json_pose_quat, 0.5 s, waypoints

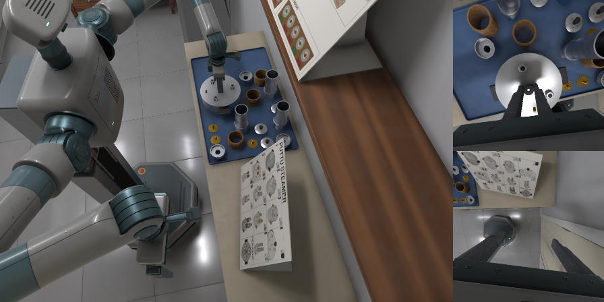R 370 -475 474, 0 0 -100, 0 -100 0, 128. L 474 290 116, 1 0 -100, 6 -100 0, 27. Base. Camera 531 -618 1209, -3 47 -88, 100 -1 -4
{"right": {"position": [0.370, -0.475, 0.474], "rotation": [0.001, -1.000, 0.000, 0.001], "gripper": 0.128}, "left": {"position": [0.474, 0.290, 0.116], "rotation": [0.000, -1.000, -0.030, -0.003], "gripper": 0.027}, "base": [0.000, 0.000, 0.000]}

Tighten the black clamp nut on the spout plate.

{"left": {"position": [0.472, 0.289, 0.116], "rotation": [0.002, -0.992, 0.127, 0.002], "gripper": 0.014}}
